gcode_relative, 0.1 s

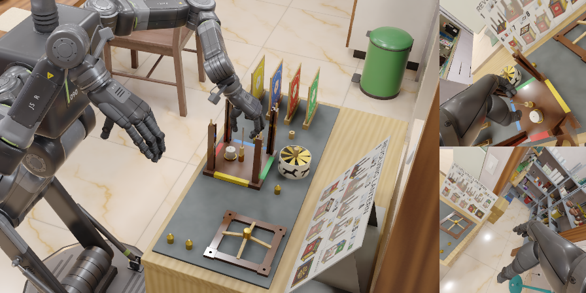R 415 -360 1366, 0 0 -100, 100 0 0, 96, tips 15 -12 123, 21 106 124, 4 106 125, -13 107 122, -28 104 102. L 470 222 983, -10 7 -99, -99 -8 10, 37, tips 15 -21 125, 24 -73 125, 7 -73 126, -10 -41 66, -22 -40 59. Base. Camera 867 -1164 2119, -25 73 -64, 94 35 3

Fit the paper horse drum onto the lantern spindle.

T2 G91 G1 X12.0 Y3.3 Z17.0 A-0.2 B-0.5 C2.7 S37.8
